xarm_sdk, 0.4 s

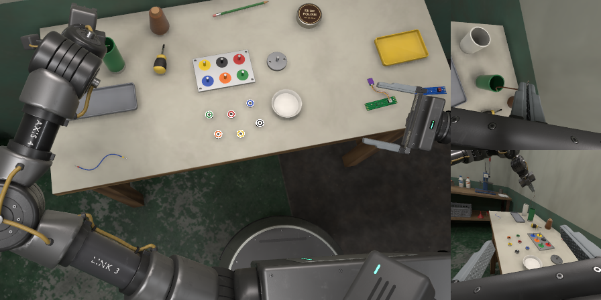R 422 -104 228, 29 95 -7, 88 -24 42, 110. L 652 513 264, 73 24 -64, 68 -35 65, 2. Camera 168 237 974, 25 -2 -97, -6 -100 1
right.set_servo_cartesian([422.1, -104.2, 227.5, 99.3, -64.8, 154.6])
right.set_gripper_position(850)
left.set_servo_cartesian([652.5, 513.3, 263.7, 134.7, -24.5, 85.8])
left.set_gripper_position(16)

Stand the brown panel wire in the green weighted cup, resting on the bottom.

right.set_servo_cartesian([421.7, -103.5, 227.9, 99.4, -64.7, 154.6])
left.set_servo_cartesian([678.4, 500.9, 265.5, 143.3, -39.4, 79.2])
left.set_gripper_position(2)
